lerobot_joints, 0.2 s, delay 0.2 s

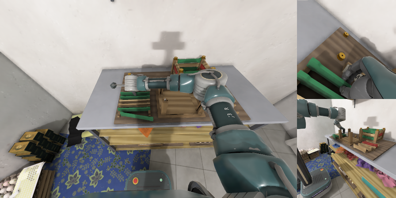R joints 85 14 -101 89 44 -72 86, 605 64 847, 5 0 -100, 100 0 5, 3, tips 15 37 124, 24 55 125, 7 55 125, -10 40 63, -21 39 56. Torso joints 641. Base. Camera 131 -27 1358, 63 0 -78, -2 -100 -2
{"j1.pos": 84.5, "j2.pos": 14.3, "j3.pos": -101.0, "j4.pos": 89.2, "j5.pos": 43.6, "j6.pos": -72.4, "j7.pos": 86.4, "grip.pos": 3, "thumb_x.pos": 15.3, "thumb_y.pos": 37.2, "thumb_z.pos": 124.0, "index_x.pos": 23.9, "index_y.pos": 55.5, "index_z.pos": 125.1, "middle_x.pos": 6.6, "middle_y.pos": 55.3, "middle_z.pos": 125.4, "ring_x.pos": -9.6, "ring_y.pos": 39.8, "ring_z.pos": 62.6, "little_x.pos": -20.7, "little_y.pos": 39.1, "little_z.pos": 56.3, "t1.pos": 640.6, "forward.pos": 0.0, "left.pos": 0.0, "turn_left.pos": 0.0}

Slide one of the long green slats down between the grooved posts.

{"j1.pos": 90.1, "j2.pos": 15.5, "j3.pos": -98.4, "j4.pos": 91.8, "j5.pos": 49.4, "j6.pos": -75.7, "j7.pos": 84.0, "grip.pos": 0, "thumb_x.pos": 16.2, "thumb_y.pos": 51.5, "thumb_z.pos": 118.7, "index_x.pos": 22.7, "index_y.pos": 48.7, "index_z.pos": 122.4, "middle_x.pos": 5.9, "middle_y.pos": 47.5, "middle_z.pos": 121.4, "ring_x.pos": -9.6, "ring_y.pos": 39.8, "ring_z.pos": 59.2, "little_x.pos": -20.8, "little_y.pos": 39.7, "little_z.pos": 53.4, "t1.pos": 640.8, "forward.pos": 0.2, "left.pos": 0.0, "turn_left.pos": 0.0}
